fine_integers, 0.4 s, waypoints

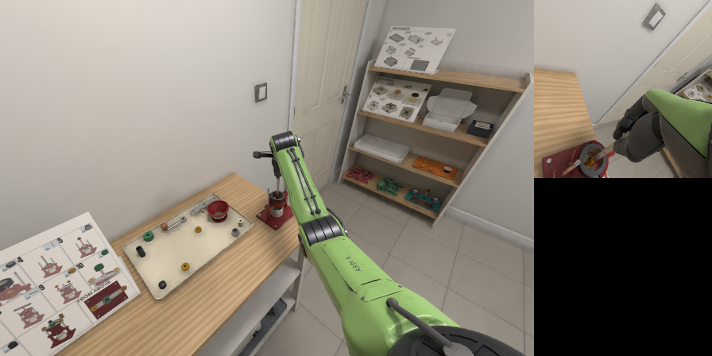R 707 -387 1085, 3 -5 -100, 88 -48 5, 0, tips 16 39 124, 23 53 125, 6 54 125, -10 43 56. Base. Camera 128 -40 1581, 71 -36 -61, -46 -89 0
70731,-38721,108481,26546,15700,-32,0,1596,3864,12359,2345,5306,12507,588,5374,12511,-1022,4270,5576,0,0,0

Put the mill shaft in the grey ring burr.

70681,-38727,107823,26548,15677,-49,0,1658,4720,12070,2264,4880,12394,570,4890,12291,-1018,4189,5624,0,0,1
